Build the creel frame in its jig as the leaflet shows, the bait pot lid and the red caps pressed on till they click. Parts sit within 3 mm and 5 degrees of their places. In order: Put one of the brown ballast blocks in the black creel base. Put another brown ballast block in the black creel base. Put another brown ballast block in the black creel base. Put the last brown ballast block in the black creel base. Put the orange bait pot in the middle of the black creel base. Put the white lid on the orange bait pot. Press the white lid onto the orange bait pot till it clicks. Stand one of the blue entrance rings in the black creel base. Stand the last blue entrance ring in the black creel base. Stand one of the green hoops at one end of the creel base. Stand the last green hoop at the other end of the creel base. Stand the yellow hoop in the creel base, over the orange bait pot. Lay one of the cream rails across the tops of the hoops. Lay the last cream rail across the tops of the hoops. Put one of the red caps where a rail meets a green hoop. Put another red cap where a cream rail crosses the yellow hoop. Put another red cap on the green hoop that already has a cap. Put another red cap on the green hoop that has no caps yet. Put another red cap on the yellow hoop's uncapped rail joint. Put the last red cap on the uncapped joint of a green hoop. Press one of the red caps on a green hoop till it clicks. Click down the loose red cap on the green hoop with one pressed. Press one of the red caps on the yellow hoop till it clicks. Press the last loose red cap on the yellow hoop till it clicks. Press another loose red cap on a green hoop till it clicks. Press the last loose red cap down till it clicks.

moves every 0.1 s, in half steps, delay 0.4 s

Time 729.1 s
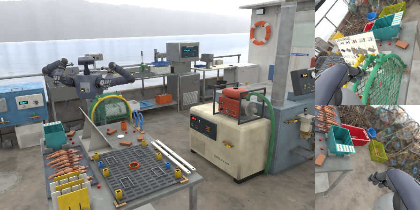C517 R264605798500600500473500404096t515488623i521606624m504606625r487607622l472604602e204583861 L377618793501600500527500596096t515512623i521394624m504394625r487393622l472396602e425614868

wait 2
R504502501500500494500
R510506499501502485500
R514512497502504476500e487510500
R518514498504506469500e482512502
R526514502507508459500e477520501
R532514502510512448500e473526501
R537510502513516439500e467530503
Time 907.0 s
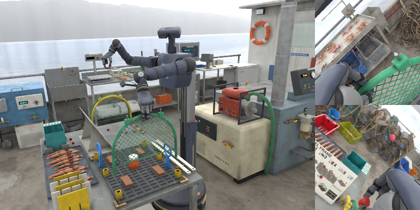C517 R391564743500600500416500446005t515533624i515561625m507545564r490541558l478541552e431559822 L479606531501600497468503595000t518450620i521436628m503440627r490460566l478461559e543546593

hold
L501498502
hold
hold
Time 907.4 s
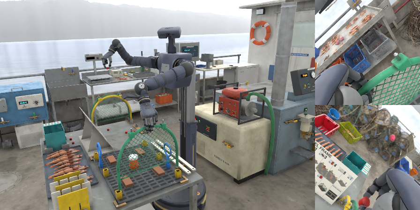C517 R391564743500600500416500446005t515533624i515561625m507545564r490541558l478541552e431559822 L481619528501600497460503592000t518450620i521436628m503440627r490460566l478461559e540552592

hold
hold
hold
L501496502
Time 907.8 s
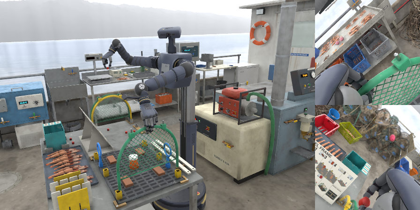C517 R391564743500600500416500446005t515533624i515561625m507545564r490541558l478541552e431559822 L481619528501600497461503592000t518450620i521436628m503440627r490460566l478461559e540552592

hold
hold
hold
L499504503500504500500
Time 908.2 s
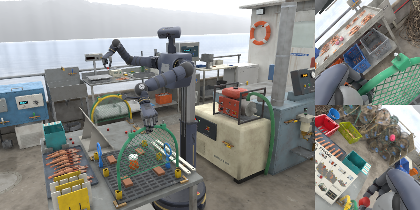C517 R391564743500600500416500446005t515533624i515561625m507545564r490541558l478541552e431559822 L481619528501600497461503592000t518450620i521436628m503440627r490460566l478461559e540552592

L497510503500508500500
L496512501500510500500
L496510501500510500500
L498506501
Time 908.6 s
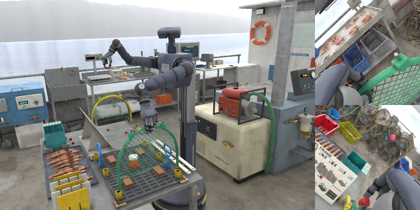C517 R391564743500600500416500446005t515533624i515561625m507545564r490541558l478541552e431559822 L481619528501600497461503592000t518450620i521436628m503440627r490460566l478461559e540552592

L498500501500502500500
hold
L501498502
L501500502
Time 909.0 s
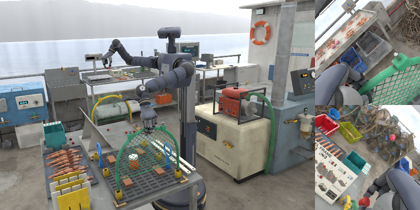C517 R391564743500600500416500446005t515533624i515561625m507545564r490541558l478541552e431559822 L480622528501600497468503595000t518450620i521436628m503440627r490460566l478461559e541553592

L501508502
L501516502
L501518502
L498516501
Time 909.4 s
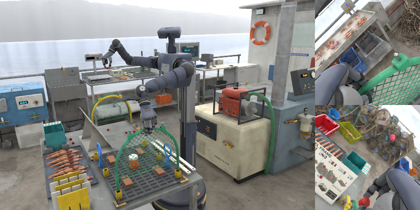C517 R391564743500600500416500446005t515533624i515561625m507545564r490541558l478541552e431559822 L480622528501600497468503595000t518450620i521436628m503440627r490460566l478461559e541553592

L498508501
hold
hold
hold
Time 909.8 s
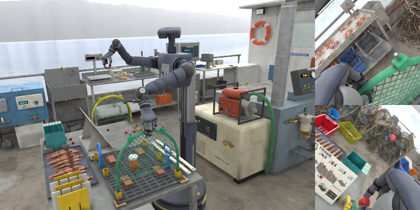C517 R391564743500600500416500446005t515533624i515561625m507545564r490541558l478541552e431559822 L480625528501600497468503595000t518450620i521436628m503440627r490460566l478461559e540555592

L504514499e498502501
L505530496501500502500e491506499
L505534496
L506530498501500502500
L504518499
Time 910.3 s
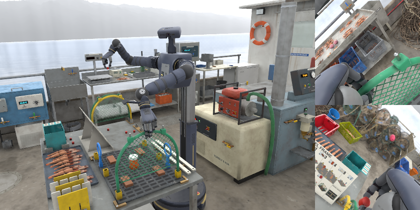C517 R391564743500600500416500446005t515533624i515561625m507545564r490541558l478541552e431559822 L480626529501600497468503595000t518450620i521436628m503440627r490460566l478461559e540555592

hold
L501498502
hold
L501500502t500485492i500506499m500506498
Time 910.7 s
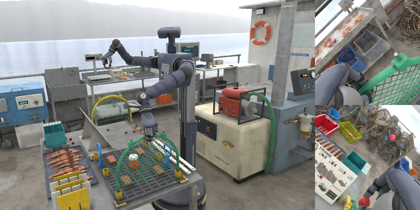C517 R391564743500600500416500446005t515533624i515561625m507545564r490541558l478541552e431559822 L481633528500600498468502595000t518450620i521436628m503440627r490460566l478461559e539557592

L500500500t500495498i500502500m500502500
Lt500501500i500499500m500499500
Lt500502500i499498500m500498500
Lt500502499i499497499m500496499
Lt500503500i499496500m500496500
Lt498516503i501492499m501490499
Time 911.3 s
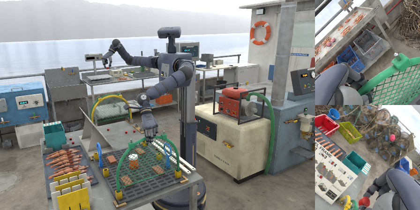C517 R391564743500600500416500446005t515533624i515561625m507545564r490541558l478541552e431559822 L481634528500600497468502595000t518451621i521435628m503439628r490460566l478461559e539558592

Lt498524503i502491498m502488498
Lt498521503i503494498m502492499
Lt499513501i502498498m502497499
Lt499506501
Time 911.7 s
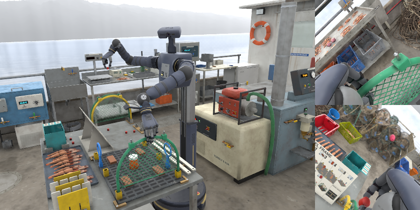C517 R391564743500600500416500446005t515533624i515561625m507545564r490541558l478541552e431559822 L481634528500600497468502595005t518454620i520432628m503436627r490460566l478461559e539558592

Li501501500
Lt500502500
hold
hold
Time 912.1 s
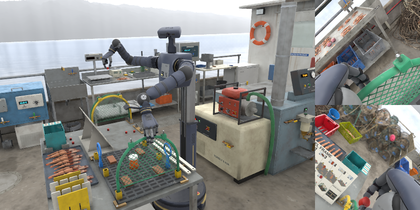C517 R391564743500600500416500446005t515533624i515561625m507545564r490541558l478541552e431559822 L481634528500600497468502595038t515477624i523424626m505425626r490460566l478461559e539558592

hold
hold
hold
hold
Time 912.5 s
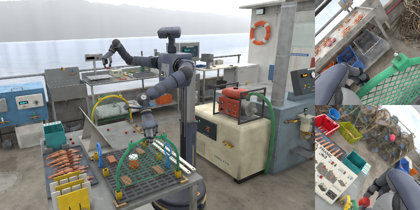C517 R391564743500600500416500446005t515533624i515561625m507545564r490541558l478541552e431559822 L481634528500600497468502595040t515480624i524425626m506426625r490460566l478461559e539558592

hold
L500496500
L500478500
L501458502
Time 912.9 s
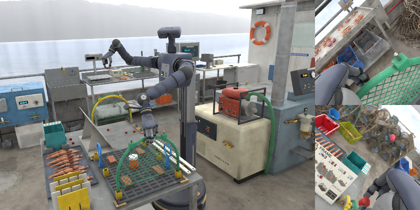C517 R391564743500600500416500446005t515533624i515561625m507545564r490541558l478541552e431559822 L481634528500600497468502595040t515481624i524425626m506426625r490460566l478461559e539558592

L501448502
L498446507500504500500
L491450524500512500500
L484462546500522500500
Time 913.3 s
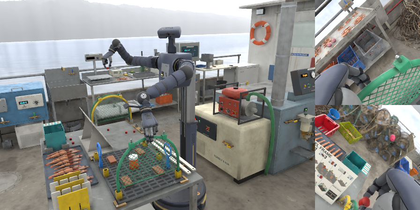C517 R391564743500600500416500446005t515533624i515561625m507545564r490541558l478541552e431559822 L481631528500600497468502595040t515481624i524425626m506426625r490460566l478461559e539557592

L475484562500532500500e532484500
L471500569500536500500
L466506573499536498500
L457506572500538500500
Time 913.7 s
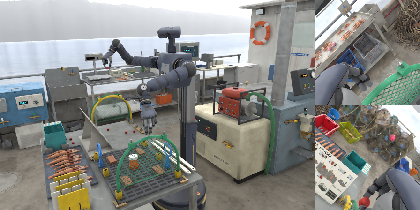C517 R391564743500600500416500446005t515533624i515561625m507545564r490541558l478541552e431559822 L480620531499600497474503596040t515481624i524425626m506426625r490460566l478461559e544553592

L449504573502538499500
L442500573502536499500e484490501
L435496575500536500500e473484503
L431494576500538500500
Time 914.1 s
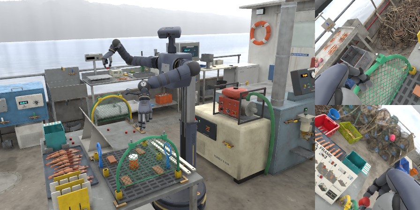C517 R391564743500600500416500446005t515533624i515561625m507545564r490541558l478541552e431559822 L473619547499600497500503600040t515481624i524425626m506426625r490460566l478461559e550551592

L432494578500538500500
L435494577500538500500
L441494580500536500500e466490505
L446496582500536500500e468486507
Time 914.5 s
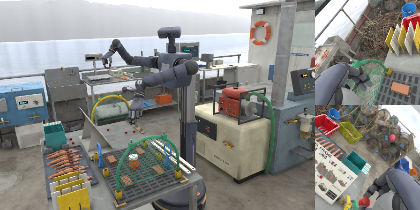C517 R391564743500600500416500446005t515533624i515561625m507545564r490541558l478541552e431559822 L460619563499600497528503596040t515481624i524425626m506426625r490460566l478461559e547549592

L451496585500536500500e468492507
L456498587502536499500e470496506
L461500585503536501500e475492507
L467500577501532502500
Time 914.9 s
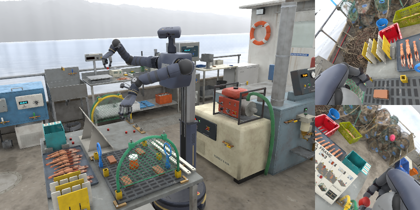C517 R391564743500600500416500446005t515533624i515561625m507545564r490541558l478541552e431559822 L446618580498600497554503584040t515481624i524425626m506426625r490460566l478461559e539548593

L478500558500524500500
L485500541500518500500
L493500522
hold
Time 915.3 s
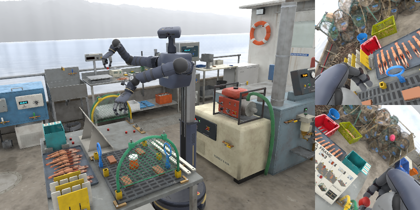C517 R391565744500600500416500446005t515533624i515561625m507545564r490541558l478541552e431559822 L437618598498600498574503567040t515481624i524425626m506426625r490460566l478461559e532546594

hold
hold
hold
B500500499
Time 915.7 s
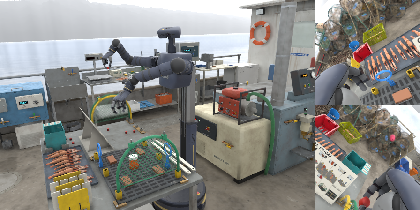C517 R391564743500600500416500446005t515533624i515561625m507545564r490541558l478541552e431559822 L433617606498600498581503558040t515481624i524425626m506426625r490460566l478461559e528546595

B500500492
B500500479
L499500503 B500500464
R498500507 B500500451
R499500509 L496498508 B500500441
B500500433
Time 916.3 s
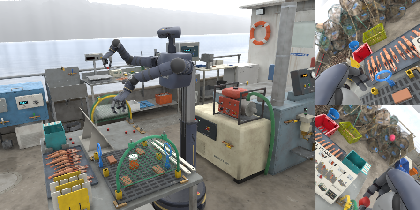C517 R391564744500600500416500446005t515533624i515561625m507545564r490541558l478541552e431559823 L433618607497600498581503558040t515481624i524425626m506426625r490460566l478461559e527546595

R501500504 B500500429
R503500501 L500500500500502500500 B500500428
L502500499 B500500430
L502500499500500500500 B500500435
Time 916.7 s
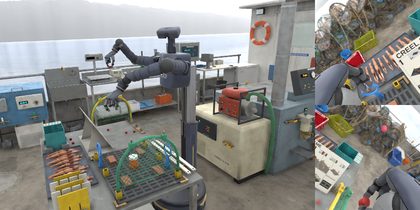C517 R395564765500600500409500458005t515533624i515561625m507545564r490541558l478541552e445559837 L416618623497600499589503546040t515481624i524425626m506426625r490460566l478461559e508546598

B500500443
B500500454
L501500496 B500500468
R500498494 L502500493 B500500482
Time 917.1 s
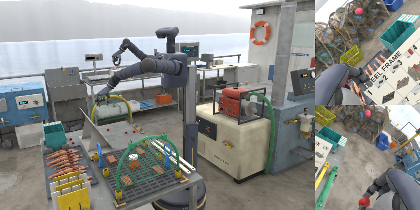C517 R404564792500600500403500476005t515533624i515561625m507545564r490541558l478541552e470559855 L398618648497600499596503528040t515481624i524425626m506426625r490460566l478461559e480546608

R499498492
R497498492 L502500493
hold
R500500500
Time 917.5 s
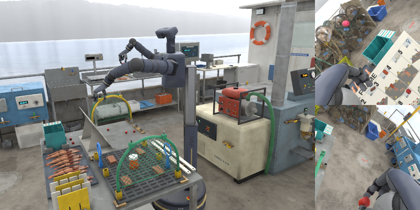C517 R415565814500600500400500492005t515533624i515561625m507545564r490541558l478541552e489559863 L386618673497600499599503512040t515481624i524425626m506426625r490460566l478461559e463546618

hold
hold
hold
hold
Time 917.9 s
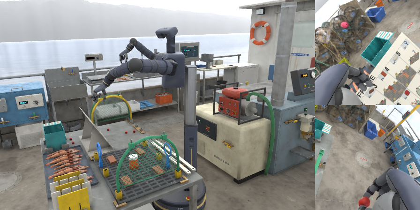C517 R416564815500600500400500494005t515533624i515561625m507545564r490541558l478541552e490559864 L385618674497600500599503510040t515481624i524425626m506426625r490460566l478461559e462546618

hold
L501504523500510500500t500499500i500501500m500501500
L502508550500520500500t500493499i500504499m500503499r500500499
L503512575500528500500t500497500i500504500m500503500r500499500
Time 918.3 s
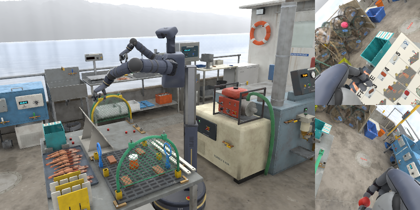C517 R417564815500600500400500494005t515533624i515561625m507545564r490541558l478541552e489559864 L385618675497600500599503510040t515481624i524425626m506426625r490460566l478461559e462546618

L499512591500532500500t500494499m500503499e468500536
L500512597500536500500t501487498i499507499m500506499r500499498l501500498e463498546
L498508600501538502500t500498500i500502500m500501500r500501500l501500500e464500548
L498504600501538502500t500504501i500499500r500501501e463504553
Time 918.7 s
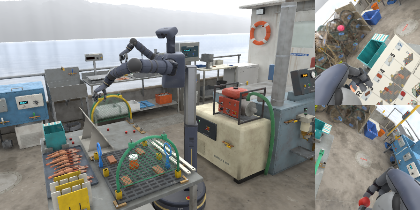C517 R417564815500600500400500494005t515533624i515561625m507545564r490541558l478541552e489559864 L386619679497600500600503503037t515479624i524427625m506427625r490460566l478461559e461547620

L496502601500538500500e463504559
L495498603502538499500l500500501e466500562
L494494606503538501500e468502566
L491492604501538502500t500501500e471502569
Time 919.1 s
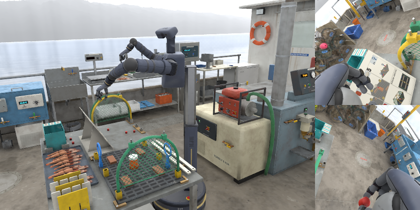C517 R416564815500600500400500494005t515533624i515561625m507545564r490541558l478541552e489559864 L386621700497600500597503477022t516469623i523433625m506432624r490459565l479460558e453547630

L491492604500538500500
L491490604500538500500
L491490604503538501500
L493492604503538501500
